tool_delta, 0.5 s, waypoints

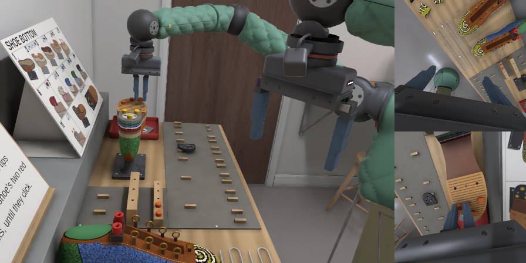R -139 344 1026, 0 100 0, -99 0 -11, 13. L 157 206 461, 0 100 0, -74 0 68, 110. Camera 524, 4 40 92, 100 -10 0

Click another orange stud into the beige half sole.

R500500510500500500487 L500500500500500500500
